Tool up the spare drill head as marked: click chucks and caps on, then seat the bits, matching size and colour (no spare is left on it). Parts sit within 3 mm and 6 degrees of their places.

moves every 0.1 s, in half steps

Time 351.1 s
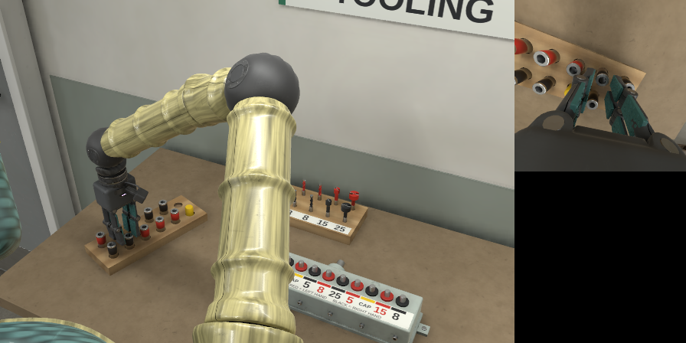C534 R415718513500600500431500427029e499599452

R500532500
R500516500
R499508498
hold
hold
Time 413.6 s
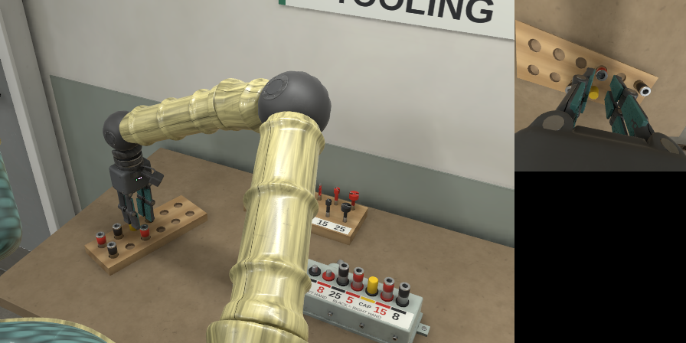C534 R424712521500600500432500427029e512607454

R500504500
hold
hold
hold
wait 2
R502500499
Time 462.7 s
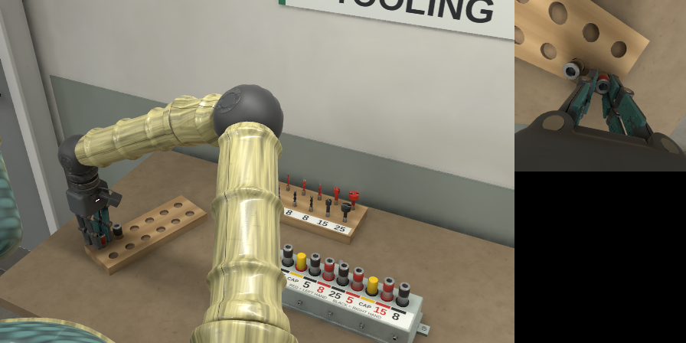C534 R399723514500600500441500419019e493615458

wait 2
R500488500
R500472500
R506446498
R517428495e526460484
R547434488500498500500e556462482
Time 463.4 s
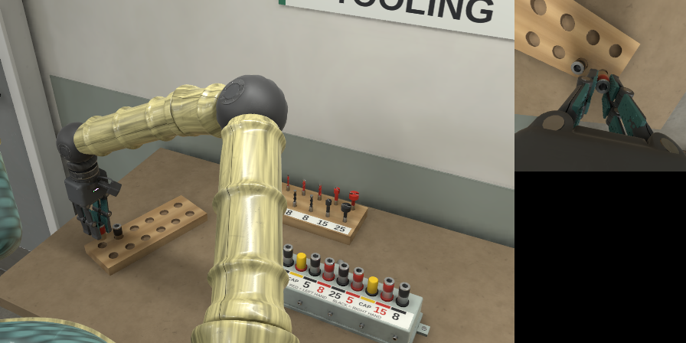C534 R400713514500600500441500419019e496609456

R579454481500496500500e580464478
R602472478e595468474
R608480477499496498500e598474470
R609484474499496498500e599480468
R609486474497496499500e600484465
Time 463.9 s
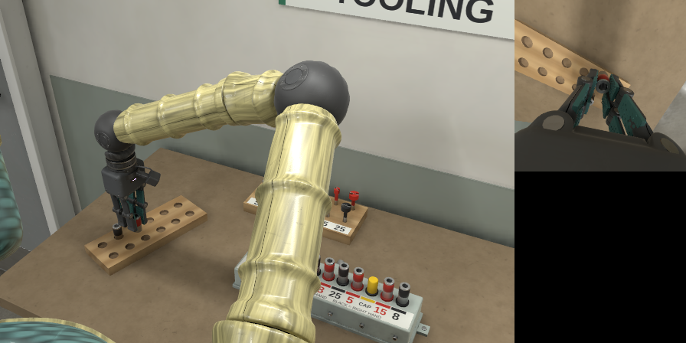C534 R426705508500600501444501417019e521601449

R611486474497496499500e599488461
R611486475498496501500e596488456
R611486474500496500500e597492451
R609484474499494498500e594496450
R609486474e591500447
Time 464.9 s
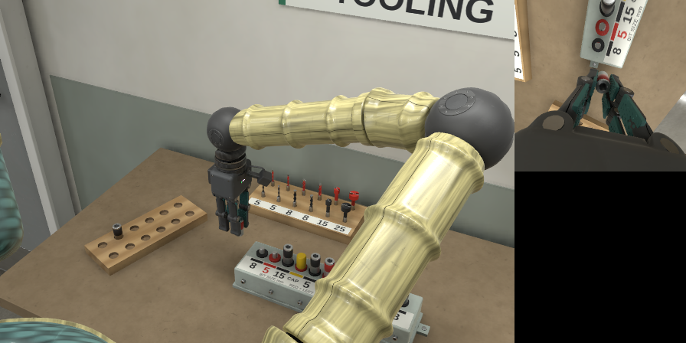C534 R485697495499600500450500413019e571600419

R593496479499496498500e567518443
R573508483499496498500
R542520491
R516524497
R503518501
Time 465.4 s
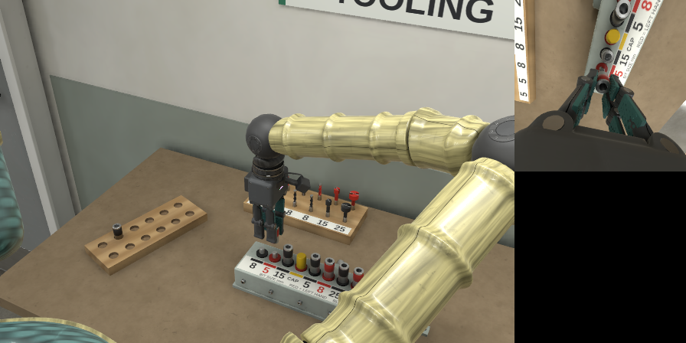C534 R502700491500600500453500412019e583605410

hold
R499500498
R499500498
hold
hold
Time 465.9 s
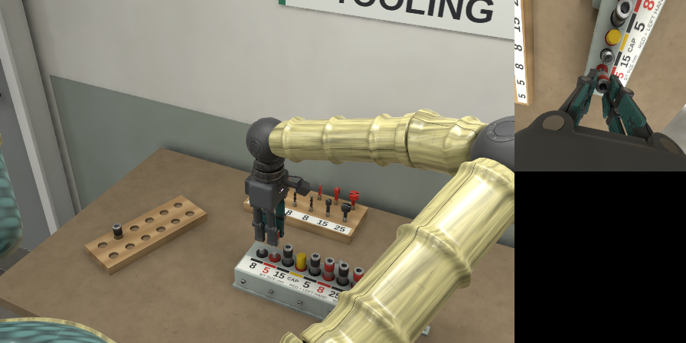C534 R502701491500600500453500412019e583605410

hold
hold
hold
R498498501
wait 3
R499508498
R499518498
R499526498
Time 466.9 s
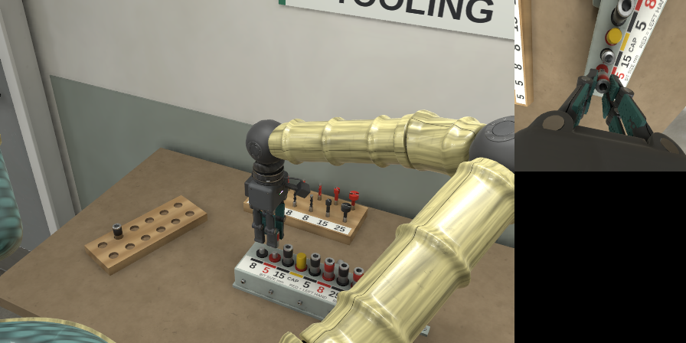C534 R502703491500600500453500412019e582605411

R498530501e501516508
R498530501
R500528500
R499526498
R499526498
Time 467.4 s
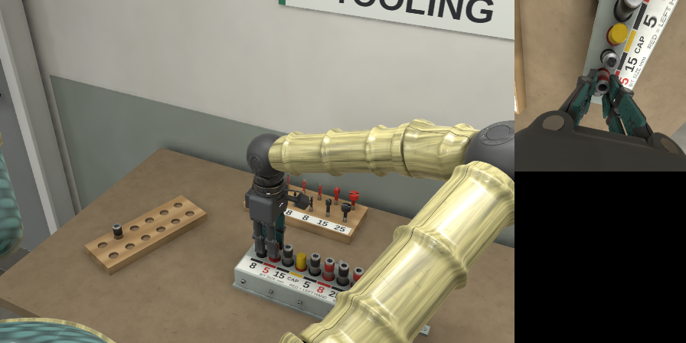C534 R502710491500600500453500412019e582608413

R499528498
R500534500
R498534501
hold
hold
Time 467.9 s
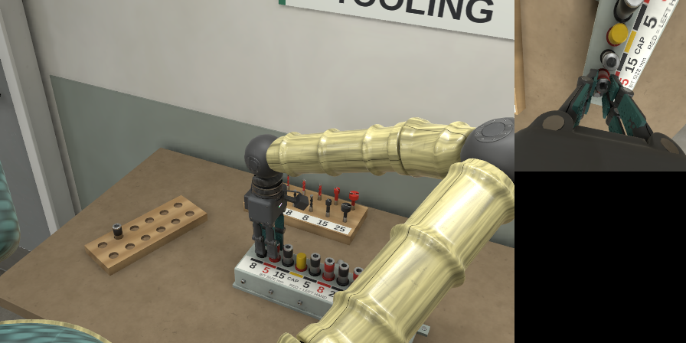C534 R502711491502600500453501412019e581607414

R500514500
R500498500e511508491
R498494501
R498494501
hold
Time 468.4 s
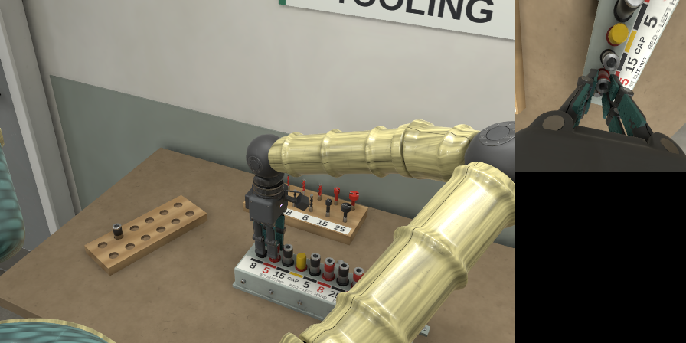C534 R502710491500600500453500412019e582608413

hold
hold
R498494501500500500510
hold
hold
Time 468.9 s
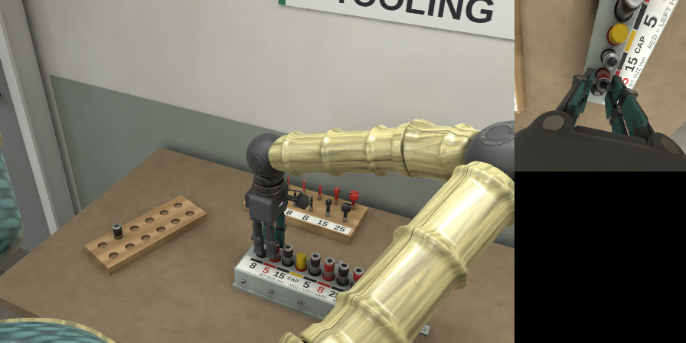C534 R502710491500600500453500412029e582608413

hold
R496496500
R490490502
R473486508
R448492516
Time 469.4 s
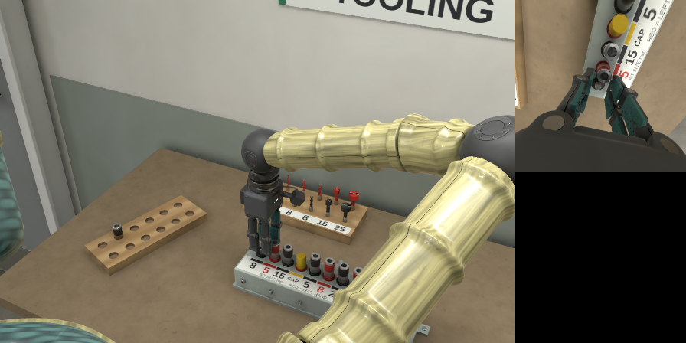C534 R498708492500600500453500412029e580607414

R423498525e445486550
R406500530e432490560
R398500531e423490564
R394498533e418490562
R394498533e416492558
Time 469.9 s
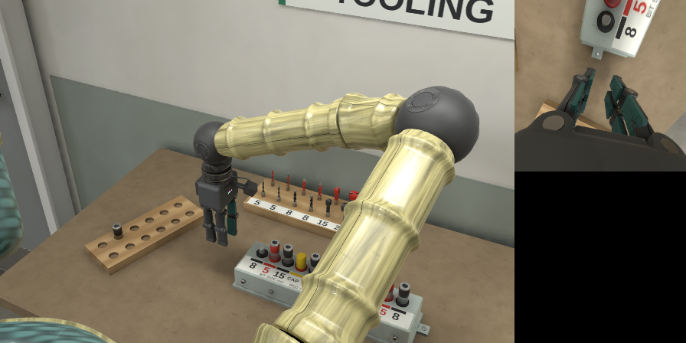C534 R472708500500600499453500412029e561603430

R394500533e415496555
R397500534e415498550
R397498534e414502548
R397498534e414504544
R396498532e411508541
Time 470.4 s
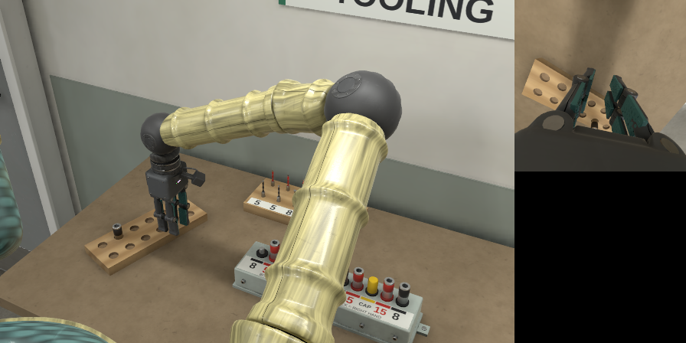C534 R444708510500600499453499412029e537603444

R396500532e409510537
R396498532e409512535
R397500534e409516531
R397500534503500501500e408520529
R406506530e415522524
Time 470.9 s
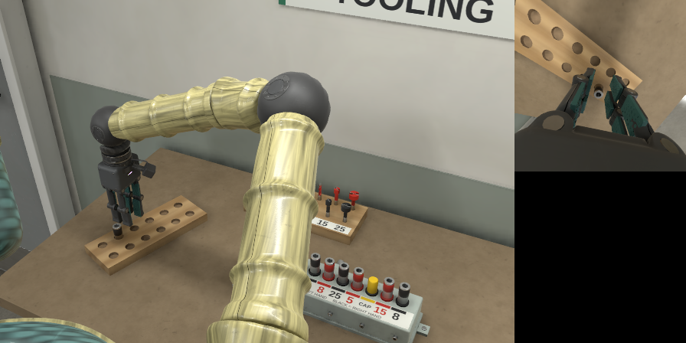C534 R416707518500600499453499412029e511608454

R423514525e427522519
R448522516e447522514
R475524509e475518509
R494520502
R500512500
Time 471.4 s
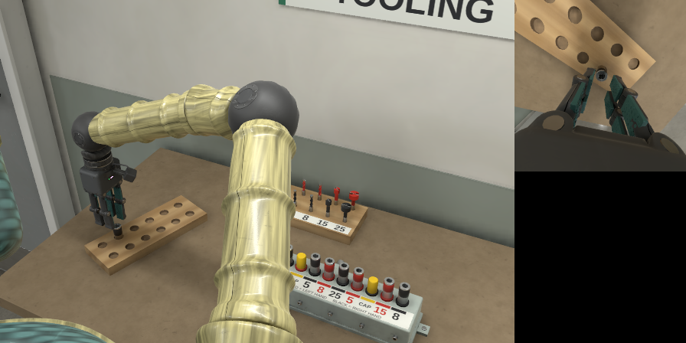C534 R407713521500600500453500412029e499613457

R500504500
hold
hold
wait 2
R500506500
R499516503
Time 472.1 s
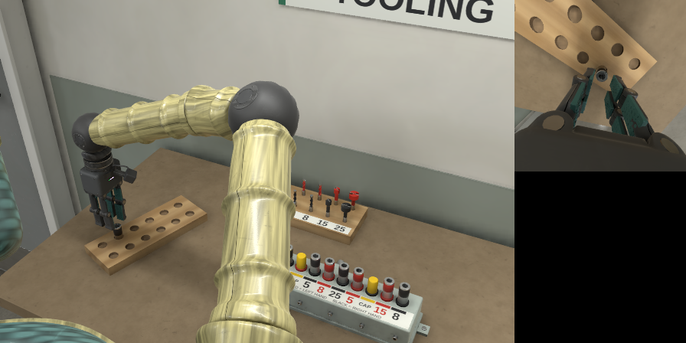C534 R406714521500600500453500412029e499613457

R499530503
R500538500
R500534500
R500522500e501518506
R500512500
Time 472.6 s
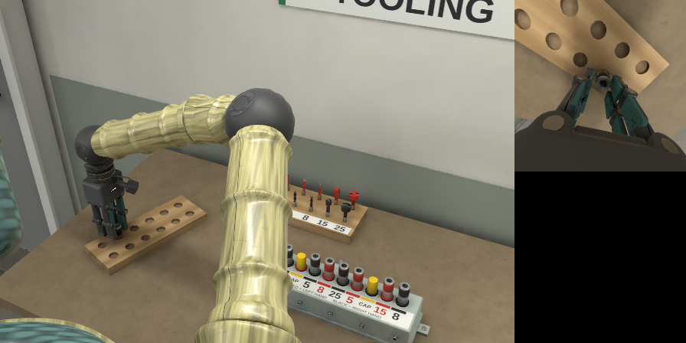C534 R406722522500600500453500412029e498617459

R502508499
hold
hold
R498500501500500500471
hold
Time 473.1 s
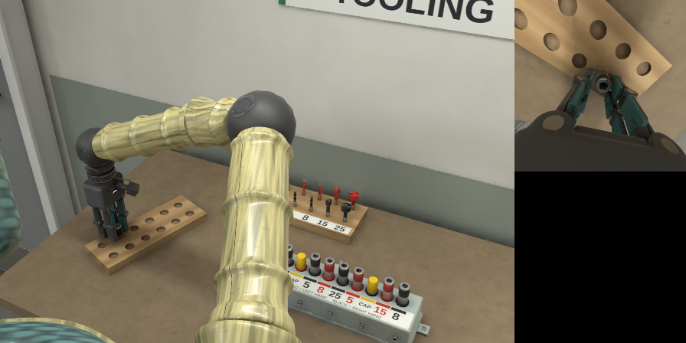C534 R407723522500600500453500412029e498618459

hold
hold
hold
hold
R499488498
R501472497
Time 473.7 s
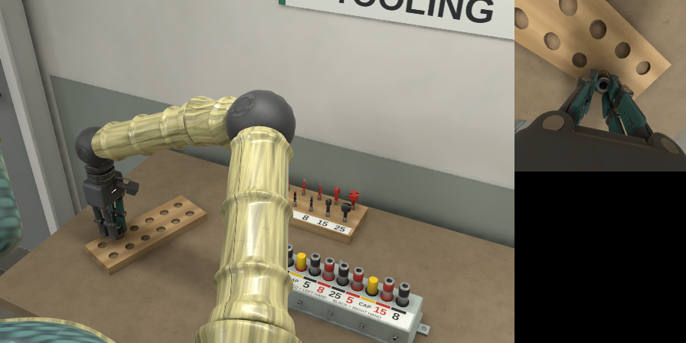C534 R406721522500600500453500412019e498618459

R506446498
R517428495e524462485
R546434485e552458479
R575452476e577462475
R596468471e592466471
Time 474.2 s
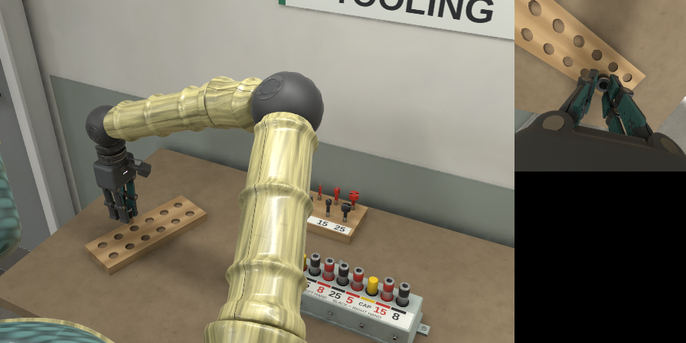C534 R418707518499600501453500412019e509608454

R604480468e598474468
R606484467e598478464
R607484466e598480460
R607482466e596484456
R607484466e596488454
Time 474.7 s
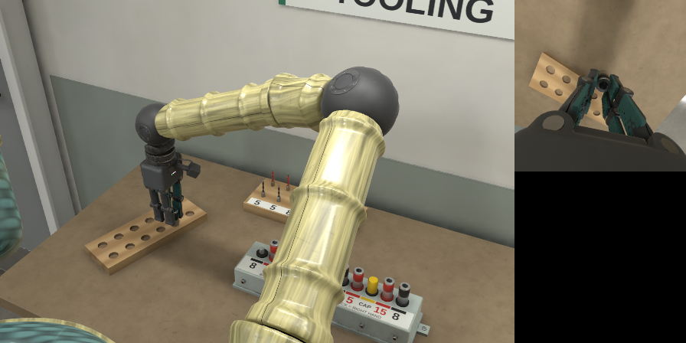C534 R444702510499600501453500412019e536602444

R607484466e594490450
R607482466e592492445
R606484467e590496441
R606484467e587500440
R607484466e586504436
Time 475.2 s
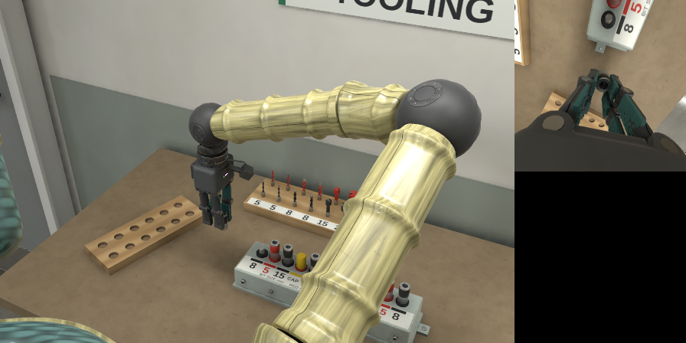C534 R473698501499600501453500412019e561600429

R604486468e581508436
R588496472e567512444
R568508477e551514458
R540518487
R515522495
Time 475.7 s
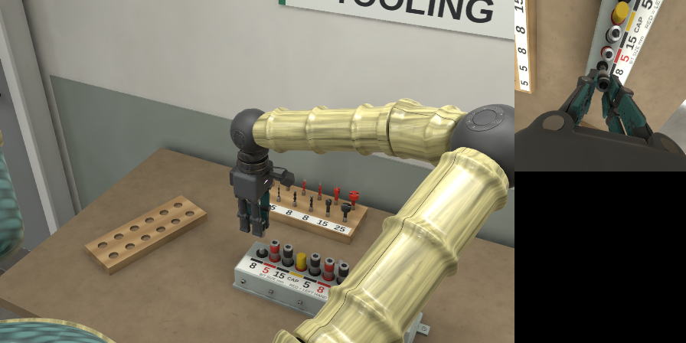C534 R494698495499600500453500412019e577603416

R504518498
R500508500
hold
hold
hold
R497508499
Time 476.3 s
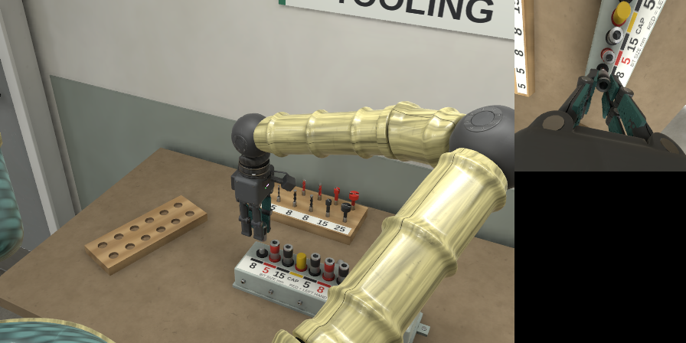C534 R494701495500600500453500412019e577604416

R499518498
R499528498
R500532500
R500532500
R499528498e501516508
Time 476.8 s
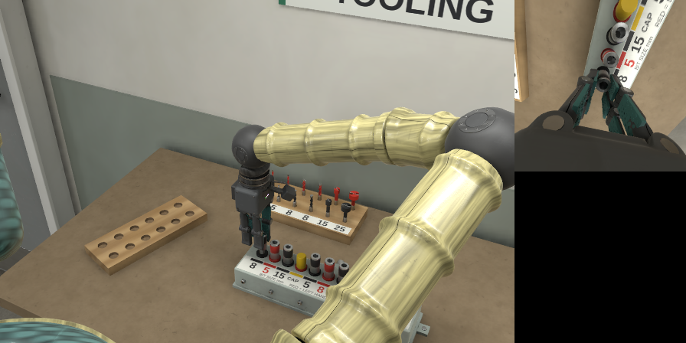C534 R494708495500600500453500412019e576606418

R498528501
R500528500
R500528500
R500534500
R500536500
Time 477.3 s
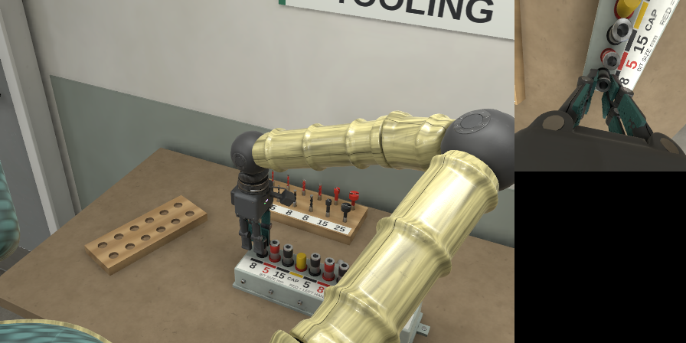C534 R494711495501600500453501412019e575607420

hold
hold
R500516500
R500500500
R500496500e510506493
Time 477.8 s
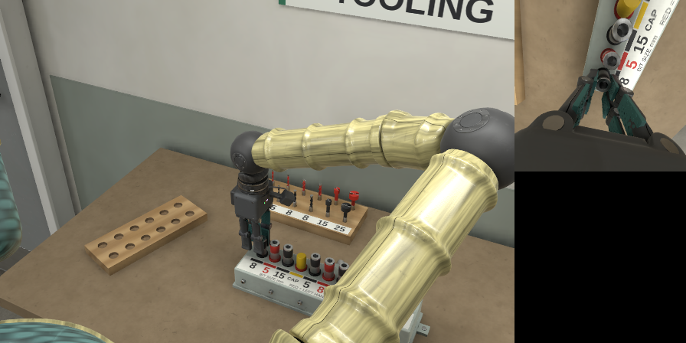C534 R494711495501600500453501412019e575607419

hold
hold
hold
hold
R500496500500500500510
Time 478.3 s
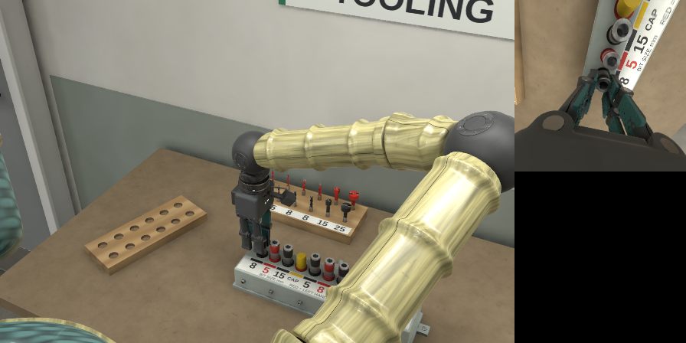C534 R494711495500600500453500412019e576608419

hold
hold
hold
R498498501
R497488499
R499472498
